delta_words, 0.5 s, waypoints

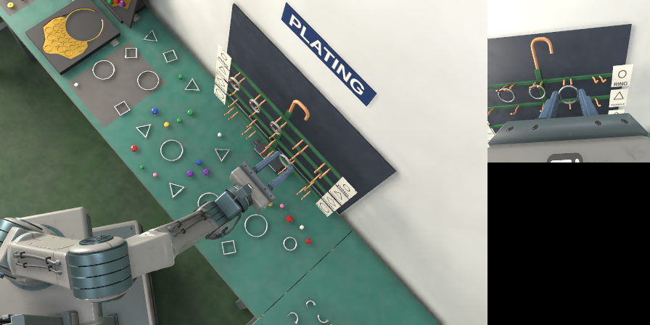R 200 1167 371, 76 4 65, 65 1 -76, 38. Base. Camera 1485, 9 95 30, 100 -9 0

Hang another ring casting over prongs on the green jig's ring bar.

R right 6 up 5 away 7 tipaway 2 ccw 1 tipright 2 close 11 B500500500
